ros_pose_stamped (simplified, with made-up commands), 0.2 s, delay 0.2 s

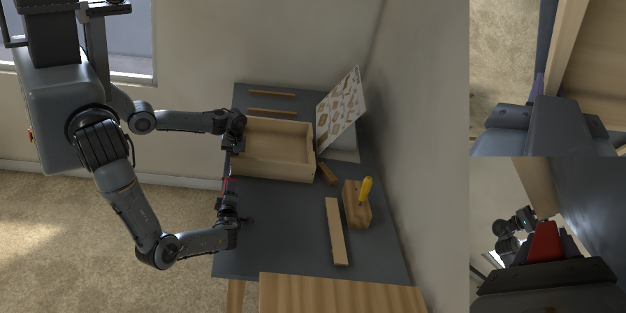R 525 -12 56, 49 87 -5, -16 4 -99, 46. L 623 152 32, 0 0 -100, 85 -53 0, 19. Base. Camera -127 -1116 1192, 41 68 -61, 88 -46 8
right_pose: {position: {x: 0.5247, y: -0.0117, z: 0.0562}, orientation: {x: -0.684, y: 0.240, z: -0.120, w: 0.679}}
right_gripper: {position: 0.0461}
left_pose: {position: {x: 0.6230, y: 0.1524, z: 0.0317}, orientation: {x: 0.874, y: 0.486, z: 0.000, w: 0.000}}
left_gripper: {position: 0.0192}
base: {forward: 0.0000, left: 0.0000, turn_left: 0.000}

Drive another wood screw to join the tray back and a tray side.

right_pose: {position: {x: 0.5110, y: -0.0517, z: 0.0676}, orientation: {x: -0.683, y: 0.258, z: -0.119, w: 0.673}}
right_gripper: {position: 0.0362}
left_pose: {position: {x: 0.6193, y: 0.1431, z: 0.0315}, orientation: {x: 0.873, y: 0.488, z: 0.003, w: 0.004}}
left_gripper: {position: 0.0000}
base: {forward: 0.0000, left: 0.0001, turn_left: 0.000}
